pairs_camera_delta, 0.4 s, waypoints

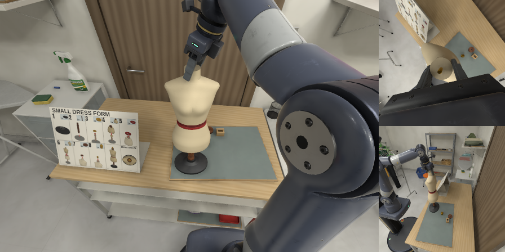R 9 -161 493, -30 53 79, 49 -62 61, 48. Base. Head 5 46. Camera 1555, 0 -69 -72

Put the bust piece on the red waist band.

position x=+0 y=+7 z=+7 rotation rx=-0.1 ry=+0.0 rz=+0.0 grip=-10 | head pan=-0.1 tilt=+0.0
